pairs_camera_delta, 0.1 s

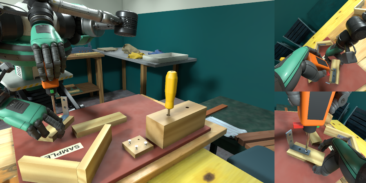R -255 116 513, 13 76 64, 98 -2 -17, 58, tips 15 10 124, 24 83 126, 7 83 125, -10 40 66, -22 39 59. L -259 -49 504, -1 94 35, -48 -31 82, 35, tips 16 -24 124, 21 -75 125, 4 -74 126, -12 -74 122, -28 -71 109. Base. Camera 312, 0 -94 -33

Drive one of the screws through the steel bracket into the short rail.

R: position x=+0 y=+0 z=+0 index index_x=+0 index_y=+0 index_z=+0 middle middle_x=+0 middle_y=+0 middle_z=+0 ring ring_x=+0 ring_y=+0 ring_z=+0 little little_x=+0 little_y=+0 little_z=+0 | L: position x=+1 y=+0 z=-1 rotation rx=+0.1 ry=+0.0 rz=+0.0 grip=-15 thumb thumb_x=+1 thumb_y=-42 thumb_z=-19 index index_x=-1 index_y=+21 index_z=-5 middle middle_x=+1 middle_y=+19 middle_z=-7 ring ring_x=+1 ring_y=+7 ring_z=-1 little little_x=+0 little_y=+0 little_z=+0 | base forward=+0 left=+0 turn_left=+0.0
